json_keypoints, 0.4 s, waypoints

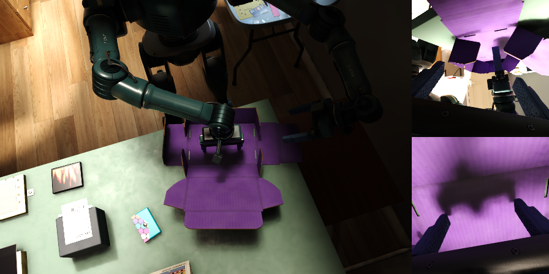R 514 11 338, -1 -1 -100, -22 -98 1, 100. L 539 217 425, -30 -76 -57, 79 -54 29, 107. Base. Camera 854 -88 1259, -39 6 -92, 28 96 -6
{"right": {"points": [515.3, 11.7, 458.2, 527.3, 69.4, 337.7, 500.7, -47.5, 338.7]}, "left": {"points": [575.8, 308.4, 493.8, 589.3, 182.9, 443.9, 489.2, 250.9, 406.7]}, "base": [0.0, 0.0, 0.000]}

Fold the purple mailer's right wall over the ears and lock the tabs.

{"right": {"points": [515.1, 13.3, 427.3, 528.0, 71.2, 306.9, 501.2, -45.8, 307.6]}, "left": {"points": [567.3, 303.3, 459.4, 609.0, 177.0, 428.8, 481.5, 202.3, 426.8]}}
